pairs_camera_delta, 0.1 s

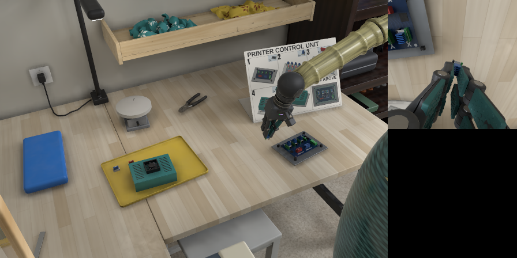R 274 3 1364, -18 63 75, -97 0 -23, 8. Camera 958, -4 -78 -62

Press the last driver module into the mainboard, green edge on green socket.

position x=+45 y=-8 z=+13 rotation rx=-2.1 ry=-1.6 rz=-9.2 grip=-8
